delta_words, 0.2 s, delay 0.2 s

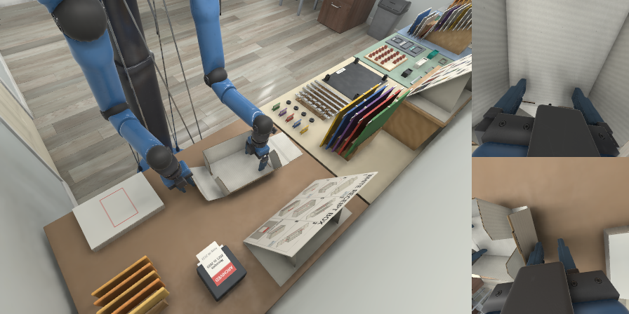R -125 838 461, 28 95 11, -80 29 -52, 30. L 148 894 634, 0 100 0, -53 0 85, 94. Base. Camera 914, 6 81 58, 100 -7 0

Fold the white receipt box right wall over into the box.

R left 1 L right 5 up 85 away 3 tipaway 0 B500500500
